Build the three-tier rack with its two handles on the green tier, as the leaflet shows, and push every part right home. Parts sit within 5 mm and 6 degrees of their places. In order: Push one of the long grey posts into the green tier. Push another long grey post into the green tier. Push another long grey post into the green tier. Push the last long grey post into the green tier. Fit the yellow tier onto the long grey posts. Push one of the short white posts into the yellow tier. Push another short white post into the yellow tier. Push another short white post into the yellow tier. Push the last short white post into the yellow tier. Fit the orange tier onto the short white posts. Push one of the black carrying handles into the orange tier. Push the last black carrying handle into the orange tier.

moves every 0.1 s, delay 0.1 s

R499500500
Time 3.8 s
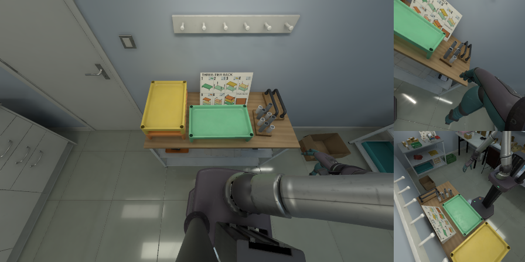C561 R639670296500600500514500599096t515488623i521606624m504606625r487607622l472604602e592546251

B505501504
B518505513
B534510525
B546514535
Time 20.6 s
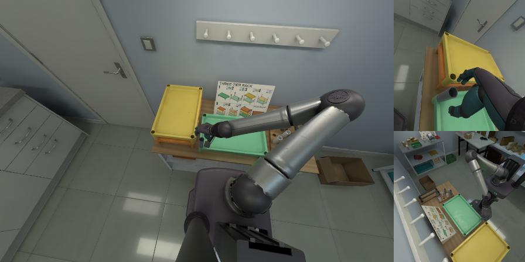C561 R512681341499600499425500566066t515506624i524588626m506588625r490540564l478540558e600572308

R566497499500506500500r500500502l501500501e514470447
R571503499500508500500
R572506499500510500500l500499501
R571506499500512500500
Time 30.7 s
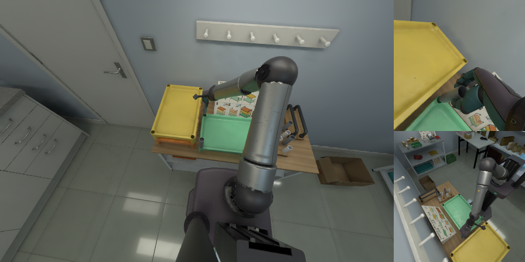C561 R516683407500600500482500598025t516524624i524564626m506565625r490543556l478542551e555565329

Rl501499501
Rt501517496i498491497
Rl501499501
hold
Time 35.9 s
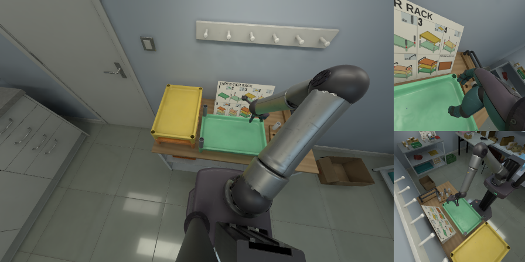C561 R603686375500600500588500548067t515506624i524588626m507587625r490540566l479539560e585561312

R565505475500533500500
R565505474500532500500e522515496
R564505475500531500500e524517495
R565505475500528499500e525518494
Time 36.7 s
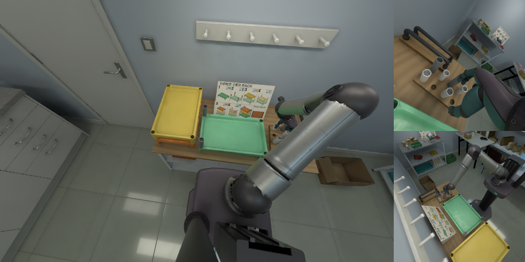C561 R646691359500600500599500484067t515506624i524588626m507587625r490540566l479539560e600571307

R551512479e522522491
R539517484500504499500
R524521490
R512520495
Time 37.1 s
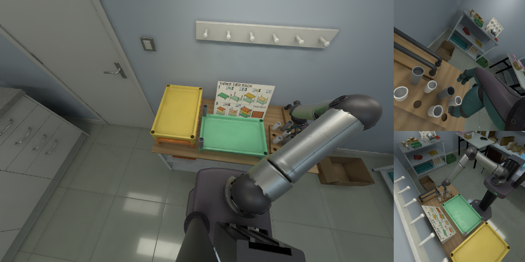C561 R662695353499600500597500476067t515506624i524588626m507587625r490540566l479539560e606578305

R503514498
R500507499
hold
hold
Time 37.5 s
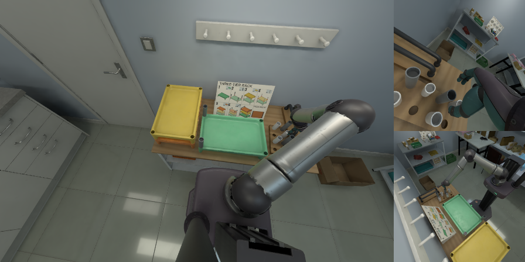C561 R665700352500600500597500475067t515506624i524588626m507587625r490540566l479539560e607581306

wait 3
R498499500
R497498500
hold
hold
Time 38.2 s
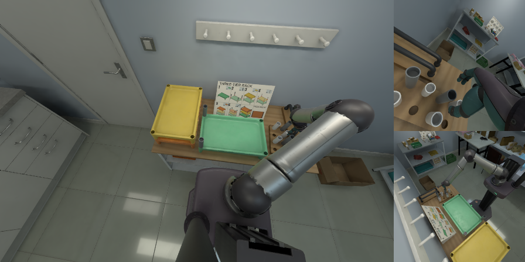C561 R664699352500600500597500475067t515506624i524588626m507587625r490540566l479539560e606581306

hold
hold
R499509499t500505500i500495500m500495500
R499518499
R499527499t500505500m500495500
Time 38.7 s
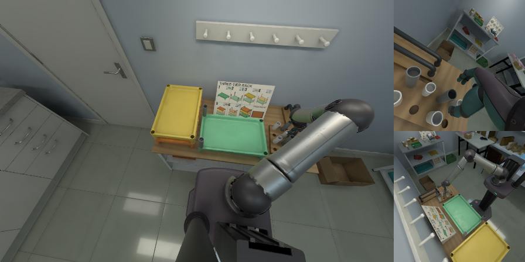C561 R664701352500600500597500475062t515508624i524585626m507585625r490540566l479539560e607583307

R499529500t500504500i500495500m500495500e506523507
R499526499t500504500i500495500m500495500
R499521499t500504500i500495500m500495500
R499513499t500504500i500495500m500495500
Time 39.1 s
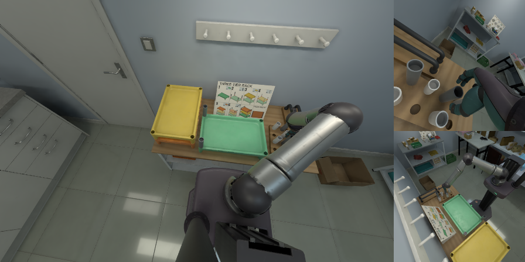C561 R664710352500600500597500475051t515513624i524579626m507579625r490540566l479539560e608590309

Rt500504500i500495500m500495500
Rt500504500i500495500m500495500
Rt499504500i500494500m500496500
Rt499504500i500494500m500496500
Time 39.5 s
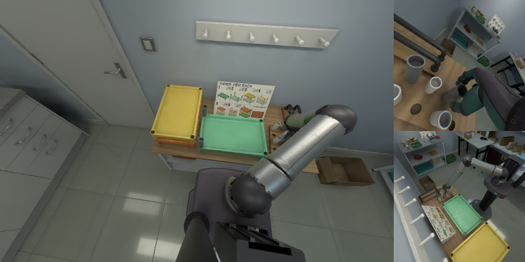C561 R664713352500600500597500475040t516518624i524573626m506573625r490540566l479539560e608591310

Rt500504500i500494500m500496500
Rt500504500i500494500m500496500
Rt500505500i500494500m500496500
Rt500505500i500494500m500496500
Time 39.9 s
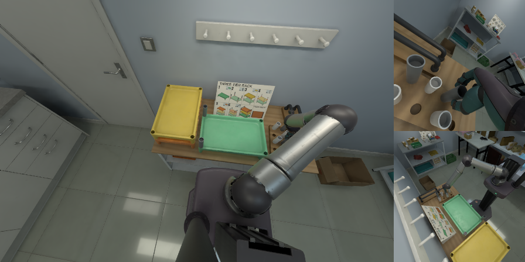C561 R664713352500600500597500475030t515522625i524566626m506568625r490540566l479539560e608591310

R499497499t500499500i500500499m500496501
R499486499m500495500
R499473499t501509498i499494498m500498499r500500499
R498458498t501517497i499491499m500497498r500500497l500500497
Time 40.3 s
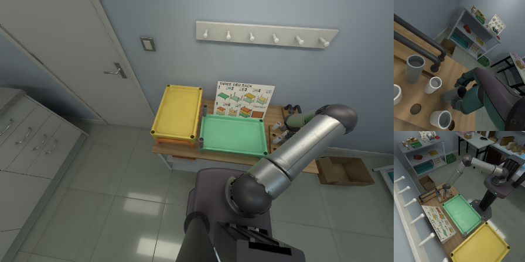C561 R664711352500600500597500475030t515520625i524565625m507564626r490540566l479539560e608588309

R495449497500502500500t501514497i499493499m500499498l501500497e493463484
R489443493500505500500t501514497i499492498m499496498r500500497
R481441490500509501500i498491497m499494497r500500497l501501498
R470447483500514500500t502514497i498490497l501500498
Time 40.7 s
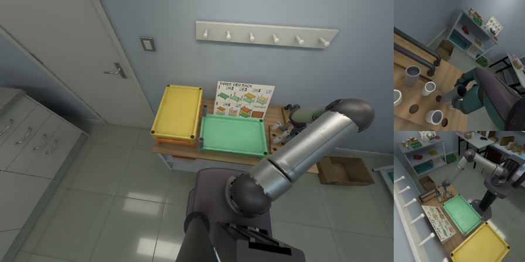C561 R662695351500600500596500472026t514524624i524564626m506566625r490540563l479539557e604575304

R458456478500517500500t503516496i498490497m500494498r500500497l500500498
R448469472500520500500t503518496i498489497m500493498r500500497l500500498e476465491
R443480469500520501500l500500498
R440487467499520501500i498488497r500501497l500501498
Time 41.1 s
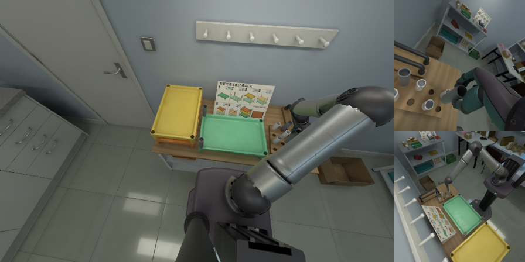C561 R649681344501600500589500455026t514524624i524564626m506565625r490540559l479540554e596562301

R440490466499519501500l500501498
R440491466499518500500e478478494
R442493467500515500500e480480493
R449500472500511500500r500501499l500501499
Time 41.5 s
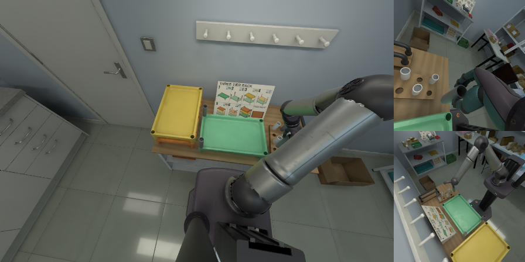C561 R630677334500600500577500437026t514524624i524564626m506565625r490541557l478541552e589554299

R460508478
R475516486
R487519492t504518495i498488496r499501499
R495515496500501501500
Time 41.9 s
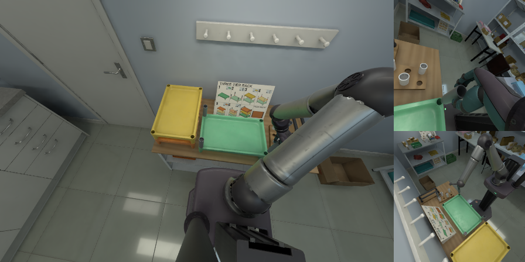C561 R617680327501600500573500431026t514524624i524564626m506565625r490542556l478542551e586553301

hold
hold
hold
hold
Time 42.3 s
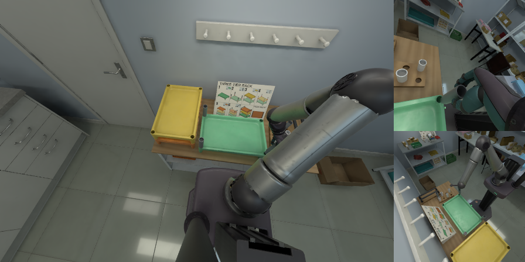C561 R617683327500600500572500431026t515524624i524564626m506565625r490542556l478542551e587554302

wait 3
R500500499
hold
hold
R500499499t502518495i499491497m500495498r500501500l501499502
hold
hold
Rt503517496m500494498l501499501
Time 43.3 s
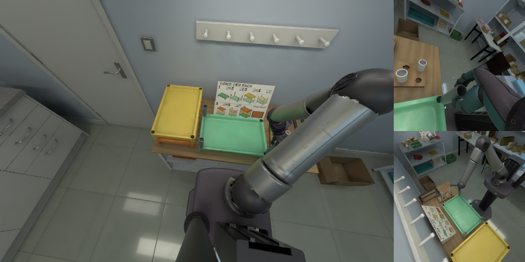C561 R617683327500600500572500431025t514525624i524565626m506565625r490543556l478541552e587554302

Rm500493498
Ri498491498l501499501
hold
hold
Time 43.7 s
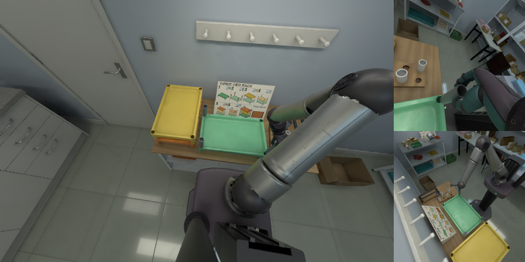C561 R617683327500600500572500431026t515525624i524565626m506565625r490543556l479540553e587554302

hold
R500501499500500499500
R500502499501500498500
R499503499501500497500
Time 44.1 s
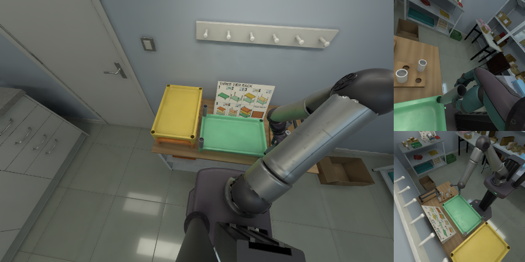C561 R617683327500600500572500431026t515525624i524565626m506566625r490543556l479540553e587554302

R499503499501500497500
R499503499501500497500
R499504499501500497500
hold
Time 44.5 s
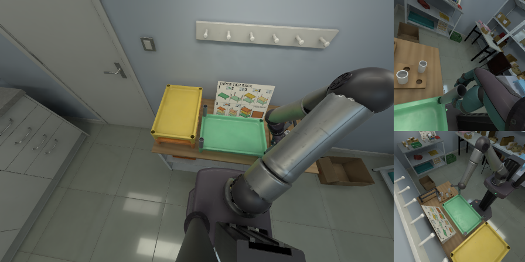C561 R617684327504600501572498431026t515525624i524565626m506566625r490543556l479540553e586555304

hold
R500505499
R500509498e506507504
R500512499e506509505
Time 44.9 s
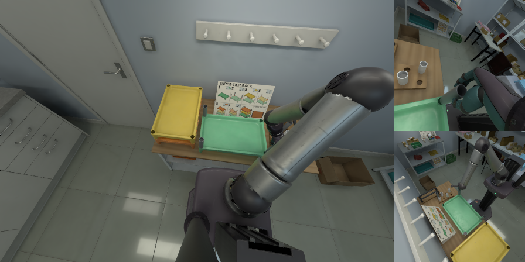C561 R617686327505600502572498431026t515525624i524565626m506566625r490543556l479540553e587556305

R500511499e506509505
R499511499
R499511499
R499513499
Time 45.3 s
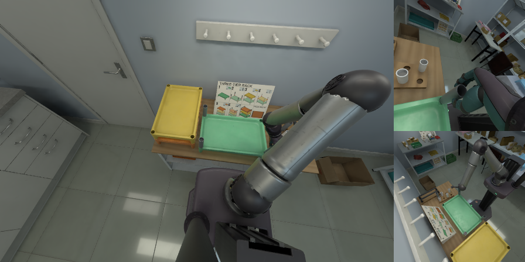C561 R617690326505600502572498431026t515525624i524565626m506566625r490543556l479540553e588559307

R500514499
R500515499
R500513499
R499509499
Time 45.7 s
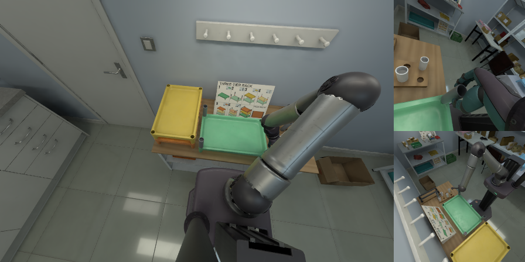C561 R617695326505600502572498431026t515525624i524565626m506566625r490543556l479540553e589563310

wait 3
R500502499t501508498i499495499m500496499l500499501
R500501499t501500500i500500501m500499500l500500501
Rt500498500i500502500m500502500l500501500
Rt500496500i500504500m500505500l500501500
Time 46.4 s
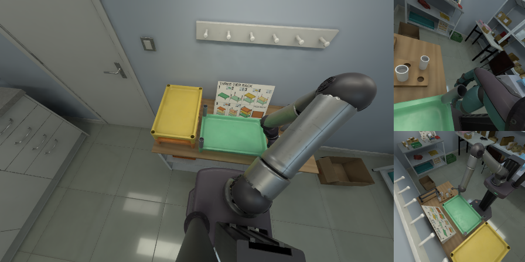C561 R617695327505600502572498431028t515523624i524566627m506566625r490543556l478540554e590563310

R500500499t500490500i500514499m500511500r500499502l501500501
Rt500479499i499523498m500522499r500498506l501499503
R500498498t500486500i499518499m500517500r500499504l501498503
R499496498i499509499r500497504l501499503
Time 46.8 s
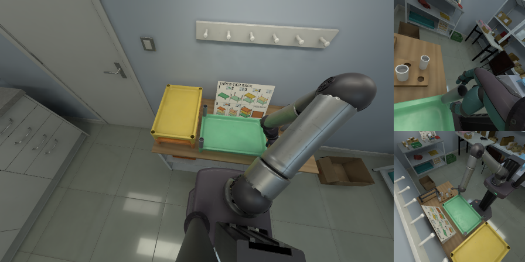C561 R617696327505600502572498431065t515507624i524586625m506585625r490542561l479539556e590563310

R499485499i500501500r500498504l500500502
R500471500r500499505e494480483
R504459504500499500500l500500501e491473476
R510457509500498500500l500500502e492475476
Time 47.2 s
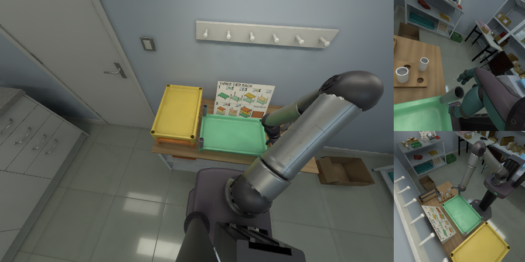C561 R617688327505600502572498431067t515506624i524587625m506587625r490540565l478539558e588558306

R523469523500495500500e499489487
R536485536500491501500e508506499
R545500546499486501500e516519509
R549508549499482501500e520526512
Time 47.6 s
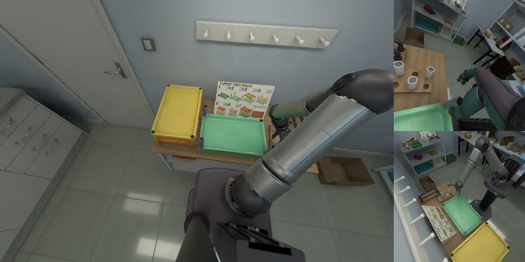C561 R627681337504600502578498437067t515506624i524587625m506587625r490540566l478539560e589557304

R549511549499480501500
R549512549500480501500
R549512549500480501500
R549512549500479501500e521536511
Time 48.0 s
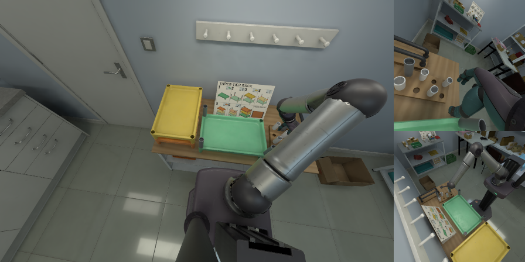C561 R643685353502600501590499456067t515506624i524587625m506587625r490540566l478539560e596567308

R549512549499479501500e522540510
R549512550499480501500e522544510
R548512549500483500500e520549512
R546513548500486500500
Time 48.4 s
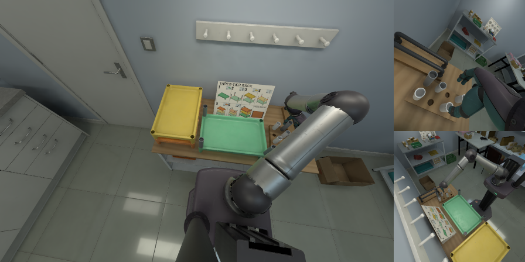C561 R659689370500600499597500477067t515506624i524587625m506587625r490540566l478539560e603581311

R538517540501491500500
R529521530501495500500
R517524518
R508523509501499499500
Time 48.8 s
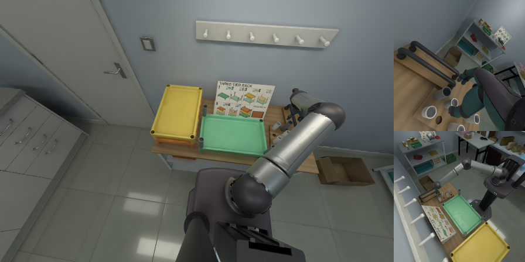C561 R670695381499600499599501485067t515506624i524587625m506587625r490540566l478539560e606598316

R502516503
hold
hold
hold
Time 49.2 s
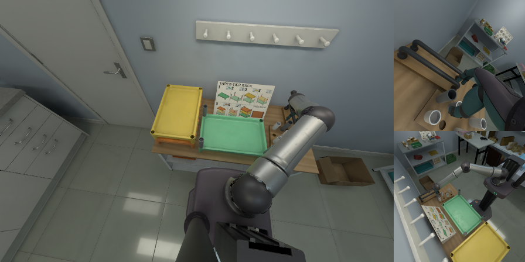C561 R671700382500600500599500486067t515506624i524587625m506587625r490540566l478539560e606602317

R499499499
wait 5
R498498499
hold
hold
R499499499
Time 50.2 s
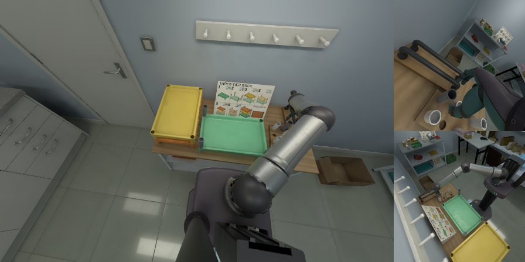C561 R671699382500600500599500486067t515506624i524587625m506587625r490540566l478539560e606601317

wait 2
R499508499t500506500i500495500m500495500
R499518500
R499527500i500495500m500495500
R500529500t500505500i500495500m500495500
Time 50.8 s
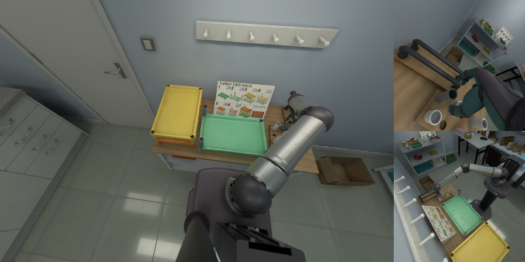C561 R671703382500600500599500486058t515511624i524583625m506583625r490540566l478539560e605605318

R499526499t500504500i500495500m500495500
R499520498t500504500i500495500m500495500
R499512499t500504500i500495500m500495500
Rt500504500i500495500m500495500
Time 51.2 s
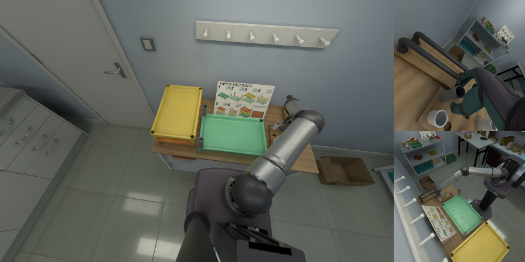C561 R671711382500600500599500486048t515515624i524578625m506578625r490540566l478539560e605611319

Rt500504500i500495500m500495500
Rt500504500i500495500m500495500
Rt500504500i500495500m500495500
Rt500504500i500495500m500495500
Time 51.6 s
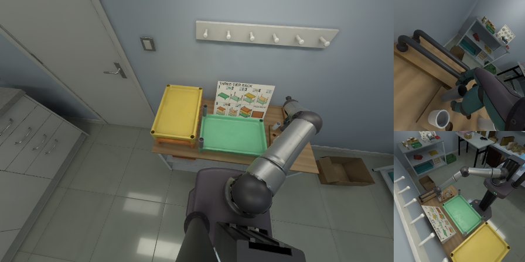C561 R671712382500600500599500486037t515520624i524571625m506571625r490540566l478539560e605612320

Rt500504500i500495500m500495500
Rt500504500i500495500m500495500
Rt500504500i500495500m500495500
R499496499t500499500i500499500m500497500
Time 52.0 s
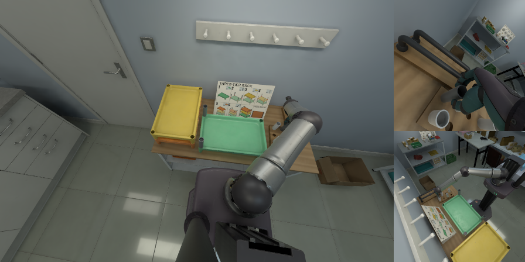C561 R671712382500600500599500486029t515523624i524566626m506566626r490540566l478539560e605612320

R499485499t501507499i500497499m500497499r500500499l501501499e504492496
R499471499t501514497i499494498m500495497r500500497l501501498e503479494
R497455500t502520495i499492497m500493496l501501497e503467492
R494446500m500493497r500500497
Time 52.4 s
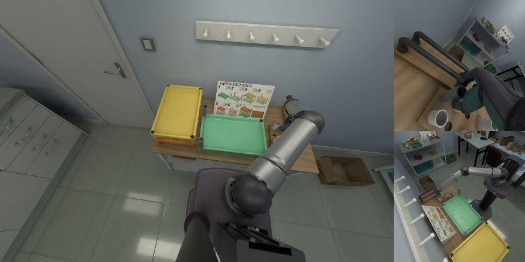C561 R671707382500600500599500486026t515524624i524565625m506564625r490540564l479539558e606606318

R485440502500502500500i499490497m500492497r500500497l501500498
R475440504500505500500r500500497l500500498
R460447508499507500500r500500497l500500498
R447458510499508500500
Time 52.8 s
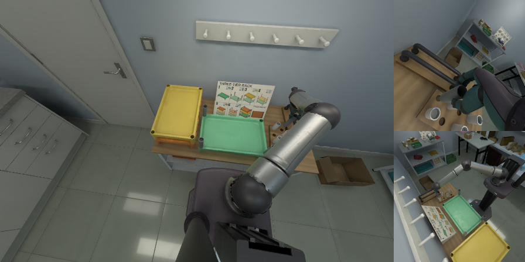C561 R666688384500600501599500483026t515525624i524565625m506564625r490540561l479540555e602591317

R438470512499509500500r500501497l500501498e475471510
R433479513500509500500e475478512
R431485514500508500500e474483513
R432489514500507500500r500501498l500501498e473487515
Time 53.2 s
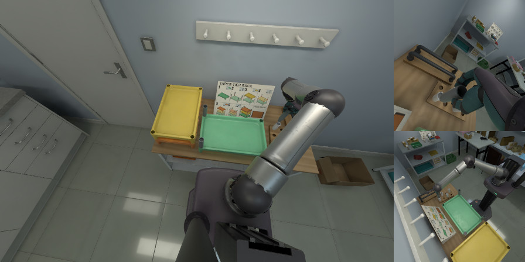C561 R647679388500600500596500473026t515524624i524565625m507564625r490541558l478541553e594581320

R440497512500505501500
R452506509
R469515505500502501500r500501499
R484518502
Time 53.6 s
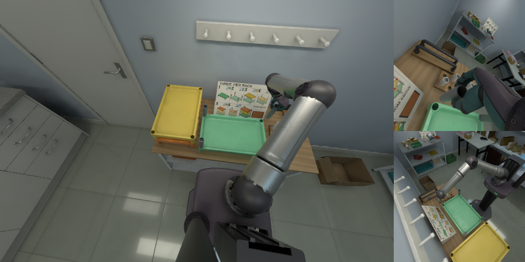C561 R628678392500600500595500468026t515524624i524565625m507564625r490542556l478542551e587580324

R493514500
hold
hold
hold
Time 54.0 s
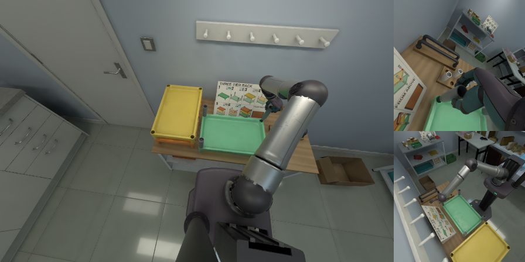C561 R625683392500600500594500467026t515524624i524565625m507564625r490542556l478542551e587582326

Rr499501500l501499501
hold
hold
Rl501499501
R500499499
Rl501499501
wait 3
R500503499
R501507499501500500500
R501512499
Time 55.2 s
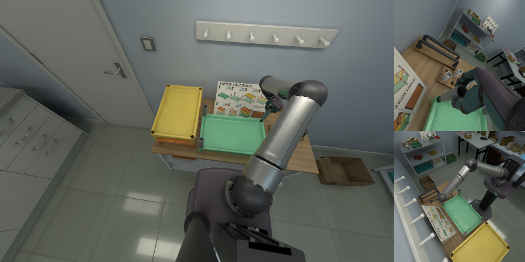C561 R625683393500600500594500467026t515524624i524565625m507564625r490543557l479540553e587582326

R501513499
R500513498
R500511499
R499510499
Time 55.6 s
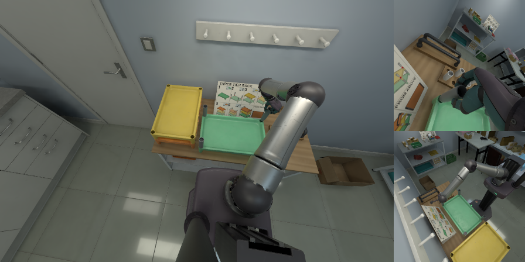C561 R625688393499600501594501467026t515524624i524565625m507564625r490543557l479540553e587585327

R499511499e503510502
R499513499
R500515498
R500514499
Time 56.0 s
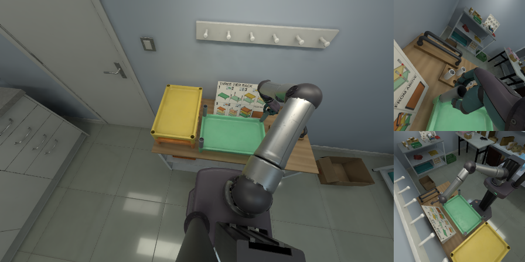C561 R625692393499600501594501467026t515524624i524565625m507564625r490543557l479540553e588588328

R500513499
R500509499
hold
hold
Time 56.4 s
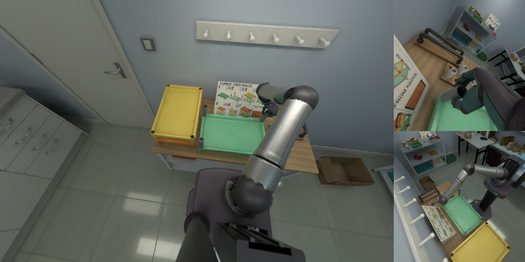C561 R626696393500600501594501467026t515525624i524565625m507564625r490543557l479540553e588590329

hold
R499501499t501513497i499493498m500494498l500499501
R499500499t500504499i500497499m500498499
Rt500499500i500501500m500501500l500501500
Rt500497500i500503500m500503500l500501500
R499499499t500496500i500505500m500505500
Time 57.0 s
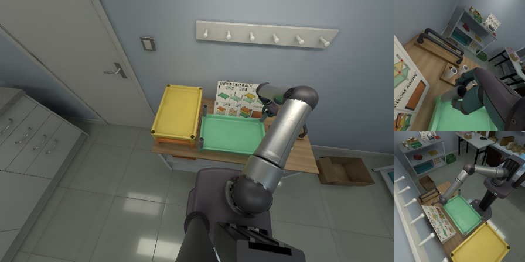C561 R625696393500600501594501467028t515523624i525566625m507565625r489543556l478540553e588590329

Rt500488500i500514500m500515500r500498504l501499502
Rt500492500i499512500m500513500r500499504l501499504
R500496498t500495500i499508500m500508500r500498506l501500503
R500488498r500500504l501500502
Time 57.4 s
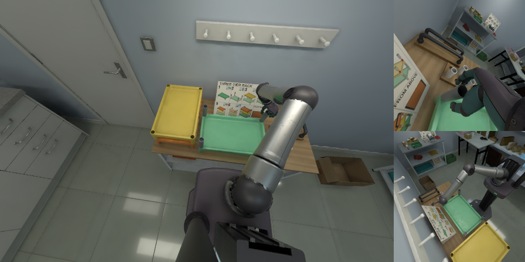C561 R625696393500600501594501467051t515514624i524579625m507579625r490542560l478539556e588590329

R500478499t500501500l500500502
R500468499r500500502
R500463499r500500502l500500502
R500466499e501482490
